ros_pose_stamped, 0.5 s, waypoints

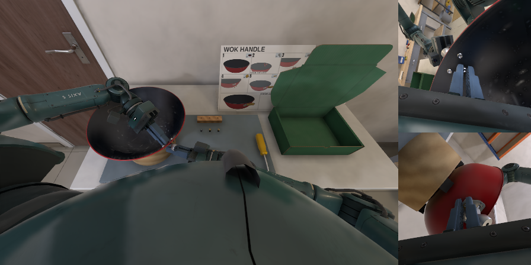R 305 153 948, 10 99 5, -84 6 54, 7. L 318 179 965, -40 -75 -52, -8 60 -80, 7. Base. Head 12 55. Camera 100 15 1365, 56 12 -82, 21 -98 0
right_pose: {position: {x: 0.3046, y: 0.1528, z: 0.9480}, orientation: {x: -0.302, y: 0.621, z: 0.617, w: 0.377}}
right_gripper: {position: 0.0069}
left_pose: {position: {x: 0.3178, y: 0.1792, z: 0.9652}, orientation: {x: -0.056, y: -0.871, z: 0.444, w: 0.201}}
left_gripper: {position: 0.0072}
base: {forward: 0.0000, left: 0.0000, turn_left: 0.000}
head: {pan: 0.210, tilt: 0.961}

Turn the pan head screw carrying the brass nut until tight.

right_pose: {position: {x: 0.3012, y: 0.1475, z: 0.9490}, orientation: {x: -0.302, y: 0.621, z: 0.617, w: 0.377}}
right_gripper: {position: 0.0219}
left_pose: {position: {x: 0.3176, y: 0.1797, z: 0.9655}, orientation: {x: -0.057, y: -0.870, z: 0.446, w: 0.200}}
left_gripper: {position: 0.0172}
base: {forward: -0.0002, left: 0.0000, turn_left: 0.000}
